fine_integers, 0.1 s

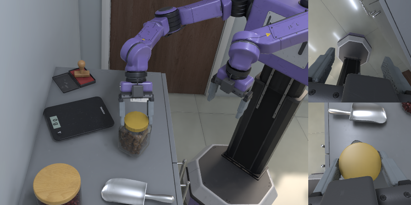R 689 -186 148, 36 44 -82, 77 -64 0, 76. L 490 -3 223, 0 0 -100, 0 -100 0, 94. Camera 1250 277 884, -60 -44 -67, -66 74 11
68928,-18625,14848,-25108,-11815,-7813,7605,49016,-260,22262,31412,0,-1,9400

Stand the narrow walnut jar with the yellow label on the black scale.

69444,-24456,17008,-25735,-10784,-8211,7095,48927,-294,22302,31413,-1,17,9400
